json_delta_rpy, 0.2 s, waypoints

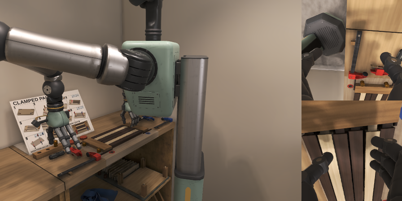R 293 -423 924, -2 0 -100, -91 41 2, 63, tips 0 -41 145, 23 39 147, 0 39 147, -23 39 146. L 406 150 1023, 0 1 -100, 91 -41 0, 99, tips 0 59 145, 23 -102 129, 0 -58 146, -23 -102 129. Base. Camera -119 852 1413, 20 -95 -24, -98 -21 1

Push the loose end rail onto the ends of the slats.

{"right": {"position": {"x": -72.8, "y": 18.6, "z": -4.9}, "rotation": {"roll": 3.3, "pitch": 7.2, "yaw": 0.2}, "thumb": {"thumb_x": 0.0, "thumb_y": -0.1, "thumb_z": -0.1}, "index": {"index_x": 0.0, "index_y": -0.4, "index_z": 0.5}, "middle": {"middle_x": 0.0, "middle_y": 0.3, "middle_z": 0.0}, "ring": {"ring_x": 0.0, "ring_y": -0.1, "ring_z": 0.0}}, "left": {"position": {"x": 1.3, "y": -0.2, "z": -0.6}, "rotation": {"roll": 0.0, "pitch": 0.1, "yaw": 0.0}, "grip": 0.79, "thumb": {"thumb_x": 0.0, "thumb_y": 0.4, "thumb_z": -0.1}, "index": {"index_x": 0.0, "index_y": 0.2, "index_z": -0.3}, "middle": {"middle_x": 0.0, "middle_y": -0.1, "middle_z": -0.1}, "ring": {"ring_x": 0.0, "ring_y": 0.4, "ring_z": 0.1}}, "base": {"forward": 0.1, "left": -0.1, "turn_left": 0.0}}
